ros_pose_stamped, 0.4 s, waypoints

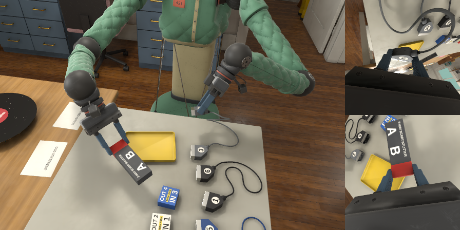R 1053 12 78, 24 58 -78, 82 -55 -16, 49. L 827 220 101, 48 -41 -78, 88 20 44, 50. Camera 1565 314 715, -73 -19 -66, -28 96 3
right_pose: {position: {x: 1.0529, y: 0.0116, z: 0.0783}, orientation: {x: -0.846, y: -0.420, z: -0.247, w: 0.218}}
right_gripper: {position: 0.0492}
left_pose: {position: {x: 0.8273, y: 0.2205, z: 0.1012}, orientation: {x: 0.634, y: 0.697, z: 0.008, w: 0.335}}
left_gripper: {position: 0.0498}

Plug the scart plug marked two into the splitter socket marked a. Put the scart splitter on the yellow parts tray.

right_pose: {position: {x: 0.9974, y: 0.0148, z: 0.1044}, orientation: {x: -0.861, y: -0.382, z: -0.175, w: 0.286}}
right_gripper: {position: 0.0394}
left_pose: {position: {x: 0.8276, y: 0.2151, z: 0.1334}, orientation: {x: 0.734, y: 0.559, z: 0.157, w: 0.351}}
left_gripper: {position: 0.0400}
